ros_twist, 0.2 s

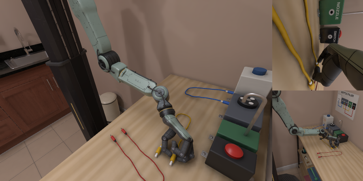R 591 -371 9, -19 -75 -64, 96 -27 4, 7, tips 22 38 128, 24 75 130, 8 52 89, -14 48 79. Base. Camera 580 -653 520, -30 77 -56, 95 30 -9

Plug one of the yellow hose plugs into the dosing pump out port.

twist: {linear: {x: 0.000, y: -0.001, z: -0.016}, angular: {x: 0.00, y: 0.00, z: 0.00}}
gripper: {position: 0.007}
thumb: {thumb_x: 0.000, thumb_y: 0.000, thumb_z: 0.000}
index: {index_x: 0.000, index_y: 0.000, index_z: 0.000}
middle: {middle_x: 0.000, middle_y: 0.000, middle_z: 0.000}
ring: {ring_x: 0.000, ring_y: 0.000, ring_z: 0.000}
cmd_vel: {linear: {x: 0.000, y: 0.000}, angular: {z: 0.00}}
